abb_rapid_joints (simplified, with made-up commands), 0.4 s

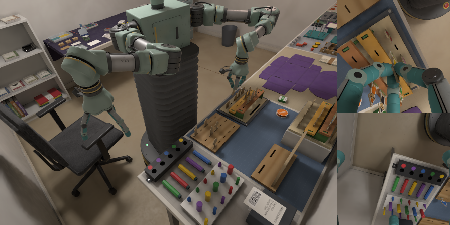R joints 93 -8 72 99 31 138 -55, 429 -455 308, 0 0 -100, 0 100 0, 142, tips 0 -82 147, 71 41 147, -71 41 147. L joints 87 49 -95 125 -125 103 -123, 390 211 144, -5 -2 -100, -97 -23 5, 0, tips 0 9 146, 6 -4 145, -5 -4 145. Torso joints 402. Base. Camera 947 -486 781, -65 34 -68, 53 84 -9
T_ROB_R: MoveAbsJ [93.2,-8.4,71.6,99.2,30.9,138.4,-55.1], v10, fine, tool0;
T_ROB_R: g_MoveTo 142.1;
T_ROB_R: Set_thumb [0.0,-81.8,146.7];
T_ROB_R: Set_index [70.7,40.8,146.7];
T_ROB_R: Set_middle [-70.7,40.8,146.7];
T_ROB_L: MoveAbsJ [86.6,49.4,-94.8,124.9,-125.3,102.6,-123.2], v10, fine, tool0;
T_ROB_L: g_MoveTo 0.0;
T_ROB_L: Set_thumb [0.0,9.3,146.2];
T_ROB_L: Set_index [6.3,-4.3,144.9];
T_ROB_L: Set_middle [-5.4,-4.1,145.5];
Set_torso [402.2];
Set_base [0.0,0.0,0.0];

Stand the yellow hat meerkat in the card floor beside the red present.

T_ROB_R: Set_index [70.7,40.8,146.8];
T_ROB_L: MoveAbsJ [78.7,50.4,-98.3,123.4,-131.7,95.8,-121.4], v200, fine, tool0;
T_ROB_L: g_MoveTo 2.1;
T_ROB_L: Set_thumb [0.0,-6.7,137.1];
T_ROB_L: Set_index [-4.7,7.7,135.9];
T_ROB_L: Set_middle [6.6,9.9,134.5];
Set_base [0.1,-0.1,0.0];
